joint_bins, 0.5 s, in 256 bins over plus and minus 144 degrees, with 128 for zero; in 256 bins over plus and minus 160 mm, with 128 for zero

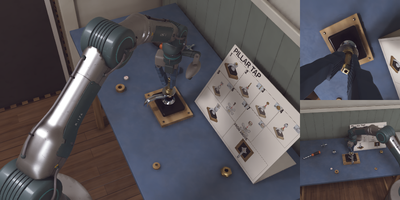R joints -11 53 73 0 53 164, 694 134 965, 0 0 -100, 47 -88 0, 12. Torso joints 270. Base. Camera -28 -489 2000, 45 46 -77, 71 -70 -1

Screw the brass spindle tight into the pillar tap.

128 128 128 128 128 127 68 128 128 128 128
